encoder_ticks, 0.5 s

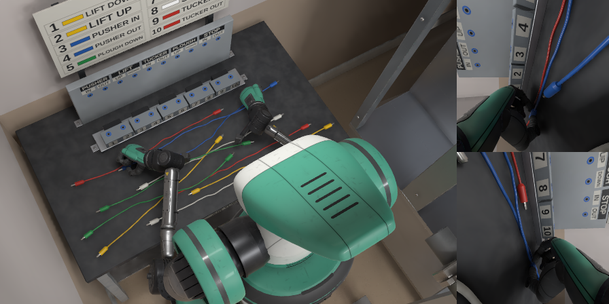R joints 3 20 -21 102 -29 -64 9, 490 -280 3, 17 -65 -75, 98 18 6, 0, tips 18 38 106, 19 61 107, 6 43 69, -10 40 62, -21 39 56. L joints 11 13 -30 97 -35 -81 18, 478 231 3, 0 67 -75, -100 -1 -1, 0, tips 17 -38 106, 18 -61 107, 6 -43 67, -9 -40 59, -21 -40 54. Torso joints 359. Base. Camera -141 326 1492, 31 -26 -91, -51 -86 7
2084,2275,1804,3214,1723,1314,2156,0,18,38,106,19,61,107,6,43,69,-10,40,62,-21,39,56,2168,2200,1705,3150,1646,1127,2253,0,17,-38,106,18,-61,107,6,-43,67,-9,-40,59,-21,-40,54,359,0,0,2048

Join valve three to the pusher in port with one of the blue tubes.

2096,2270,1803,3255,1736,1268,2123,0,21,59,91,23,40,94,6,43,64,-10,41,57,-21,40,53,2179,2191,1705,3187,1650,1085,2219,0,21,-59,90,23,-39,93,6,-44,64,-10,-41,57,-21,-41,51,359,0,0,2048
